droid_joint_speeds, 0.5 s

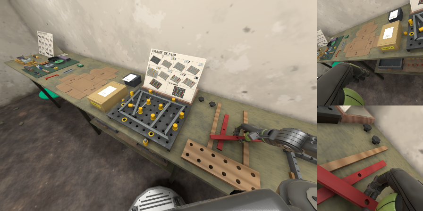R joints 66 112 -100 122 46 -25 54, 301 -488 863, 4 5 -100, 97 -24 2, 19, tips 15 31 123, 23 65 125, 6 65 125, -10 44 55, -22 42 51. L joints 74 108 -35 120 104 -86 20, 301 429 1179, 0 0 -100, -100 0 0, 96, tips 15 12 123, 21 -106 124, 4 -106 125, -13 -107 122, -28 -104 102. Torso joints 419. Base. Head -10 45. Camera 100 -15 1391, 70 -12 -71, -18 -98 0

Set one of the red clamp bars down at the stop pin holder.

[0.13, -0.03, -0.18, -0.01, -0.24, -0.01, 0.21, 0.96, 0.000, 0.000, 0.000, 0.000, 0.000, 0.000, 0.000, 0.000, 0.000, 0.000, 0.000, 0.000, 0.000, 0.000, 0.000, 0.00, 0.00, 0.00, 0.00, 0.00, 0.00, 0.00, 0.00, 0.000, 0.000, 0.000, 0.000, 0.000, 0.000, 0.000, 0.000, 0.000, 0.000, 0.000, 0.000, 0.000, 0.000, 0.000, 0.000, 0.000, 0.000, 0.000, 0.00, 0.00]
